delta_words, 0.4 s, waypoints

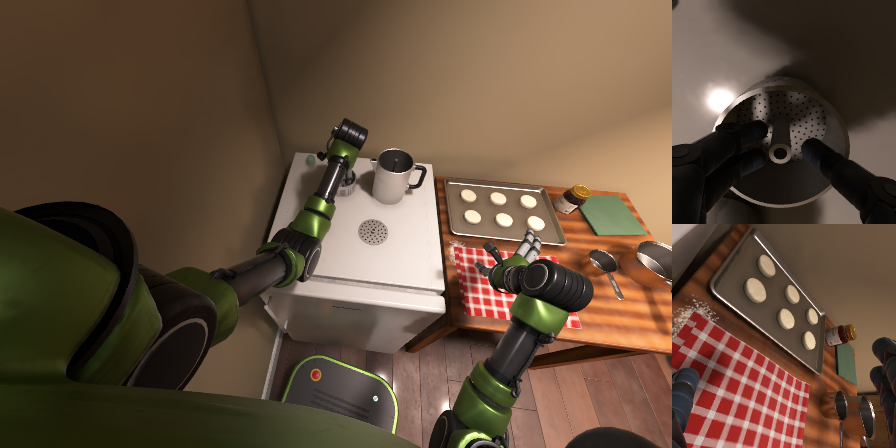R 439 609 316, 45 51 73, 60 -78 17, 126, tips 0 -75 146, 12 74 147, -12 74 147. L 22 675 647, 0 100 0, -22 0 98, 25, tips 0 22 146, 12 -21 147, -12 -20 147. Base. Camera 1577, 0 83 55, 100 0 0

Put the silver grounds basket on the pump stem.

R right 1 tipaway 0i500500500m500500500 L right 0 tipaway 0 close 11t500495500i500506500m500505500 B500500500
